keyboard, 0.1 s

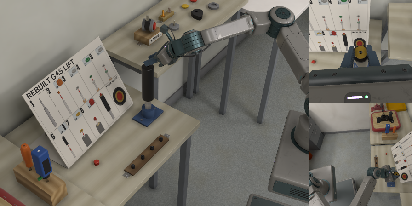R -18 1053 1423, -69 63 36, 45 -1 89, 29. Camera 1355, 0 67 74, 100 0 0

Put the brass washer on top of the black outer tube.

> a1 f3 x9
